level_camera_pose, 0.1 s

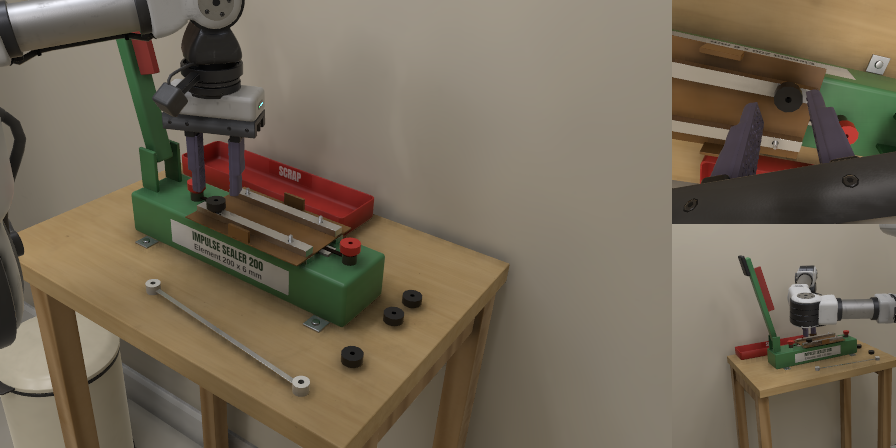R -129 367 740, 0 100 0, -99 0 16, 36. Base. Camera 487, 2 49 87, 100 -5 0
R468592435500600500401500516036 B500500500

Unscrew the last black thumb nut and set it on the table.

R467592435500600500402500522036
